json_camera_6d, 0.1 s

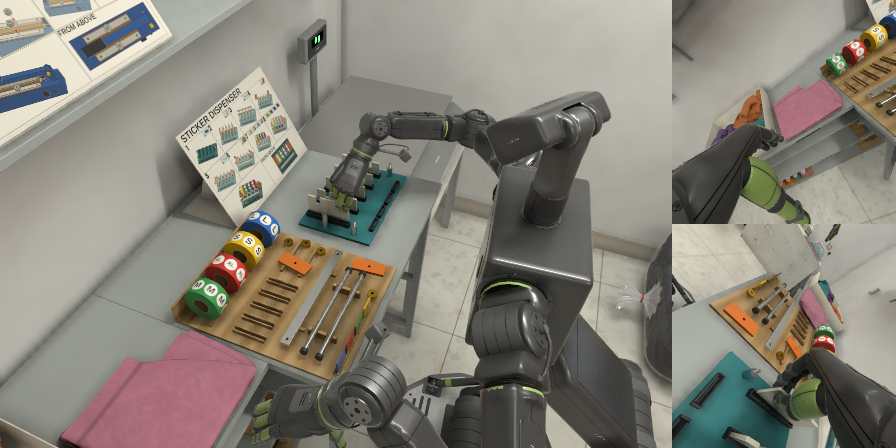R 22 -49 1414, -24 64 73, -40 62 -68, 1, tips 15 39 125, 24 54 126, 7 54 126, -10 42 57, -22 41 51. L -50 310 802, 1 73 68, 95 21 -23, 96, tips 15 12 123, 21 -106 124, 4 -106 125, -13 -107 122, -28 -104 102. Base. Camera 1792, 0 -73 -68
{"right": {"position": [0.022, -0.049, 1.414], "rotation": [0.884, 0.455, -0.108, -0.402, 0.618, -0.676], "gripper": 0.001, "thumb": [0.015, 0.039, 0.125], "index": [0.024, 0.054, 0.126], "middle": [0.007, 0.054, 0.126], "ring": [-0.010, 0.042, 0.057], "little": [-0.022, 0.041, 0.051]}, "left": {"position": [-0.050, 0.310, 0.802], "rotation": [0.311, -0.647, 0.696, 0.950, 0.205, -0.234], "gripper": 0.096, "thumb": [0.015, 0.012, 0.123], "index": [0.021, -0.106, 0.124], "middle": [0.004, -0.106, 0.125], "ring": [-0.013, -0.107, 0.122], "little": [-0.028, -0.104, 0.102]}, "base": [0.000, 0.000, 0.000]}

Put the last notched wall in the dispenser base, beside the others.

{"right": {"position": [0.021, -0.050, 1.415], "rotation": [0.888, 0.441, -0.131, -0.402, 0.606, -0.687], "gripper": 0.000, "thumb": [0.017, 0.049, 0.122], "index": [0.023, 0.050, 0.124], "middle": [0.006, 0.050, 0.124], "ring": [-0.011, 0.043, 0.057], "little": [-0.021, 0.041, 0.051]}, "left": {"position": [-0.050, 0.310, 0.802], "rotation": [0.311, -0.647, 0.696, 0.950, 0.205, -0.234], "gripper": 0.096, "thumb": [0.015, 0.012, 0.123], "index": [0.021, -0.106, 0.124], "middle": [0.004, -0.106, 0.125], "ring": [-0.013, -0.107, 0.122], "little": [-0.028, -0.104, 0.102]}, "base": [0.000, 0.000, 0.000]}
